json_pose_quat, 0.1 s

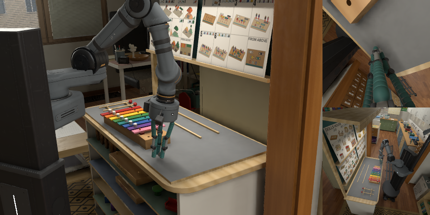R 196 -341 40, -5 16 -99, 86 -49 -12, 18. Base. Camera -839 -883 586, 85 43 -31, 44 -90 -4
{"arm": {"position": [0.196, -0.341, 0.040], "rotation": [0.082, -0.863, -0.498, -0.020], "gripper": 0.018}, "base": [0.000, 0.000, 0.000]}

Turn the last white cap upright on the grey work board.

{"arm": {"position": [0.196, -0.340, 0.040], "rotation": [0.136, -0.884, -0.446, -0.038], "gripper": 0.012}}
